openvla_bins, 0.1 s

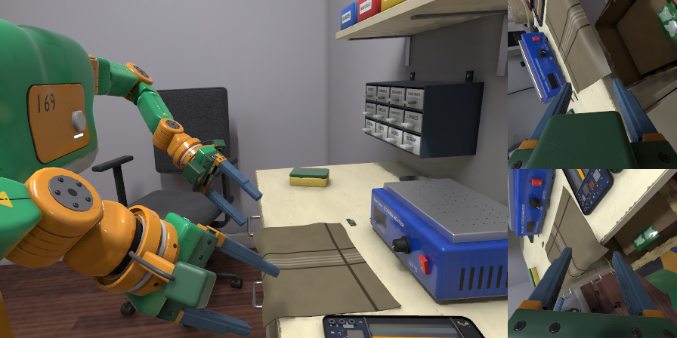R 0 142 377, 62 48 62, -47 86 -20, 58. L -13 71 637, 73 62 -29, -42 74 53, 59. Camera 1017, -6 -96 -26

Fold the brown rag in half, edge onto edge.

127 134 129 135 130 119 185 127 134 130 126 129 126 188
